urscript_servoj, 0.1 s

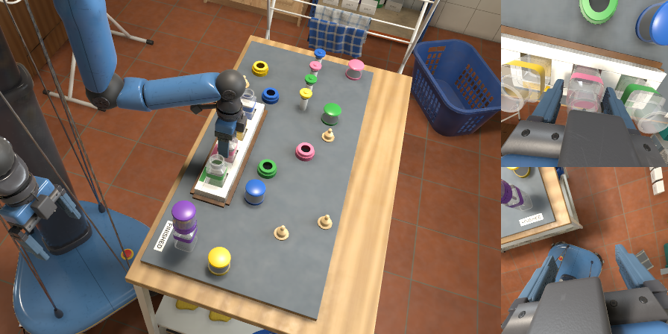R joints -29 -5 138 0 -114 0, 375 -54 1081, 28 16 -95, 48 -88 0, 94. L joints 48 -6 113 0 -107 -12, 287 449 936, 0 0 -100, 59 -81 0, 65. Torso joints 802. Base. Camera 946 -81 1950, -44 42 -80, 62 78 7
servoj([-0.4990, -0.0816, 2.4091, 0.0017, -1.9967, 0.0016]) # right
rq_move(0) # right
servoj([0.8445, -0.1083, 1.9765, -0.0008, -1.8666, -0.2156]) # left
rq_move(80) # left
set_torso([0.802])
set_base([0.000, 0.000, 0.0000])

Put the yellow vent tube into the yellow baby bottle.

servoj([0.8445, -0.0945, 2.0355, -0.0009, -1.9392, -0.2159]) # left
set_base([0.000, 0.000, -0.0002])
